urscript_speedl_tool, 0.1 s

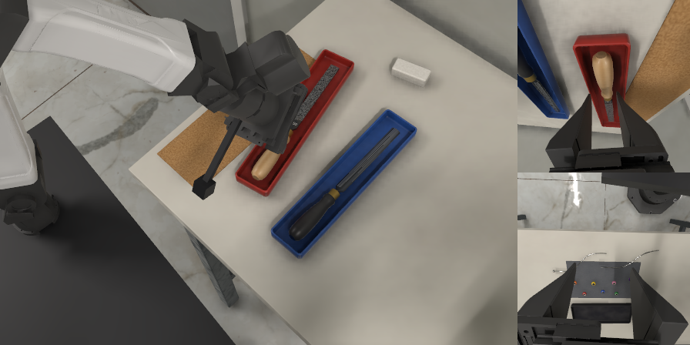R 253 644 -65, -2 100 0, -66 -2 75, 75. L -39 774 443, 33 89 33, -83 11 55, 35. Camera 824, -7 89 45, 100 7 0

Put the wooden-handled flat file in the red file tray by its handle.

speedl(in_tool([0.000, 0.000, 0.000, 0.00, 0.00, 0.00]), a=5) # right
rq_move(0) # right
speedl(in_tool([-0.033, 0.027, -0.191, 0.02, -0.02, -0.01]), a=5) # left
rq_move(86) # left
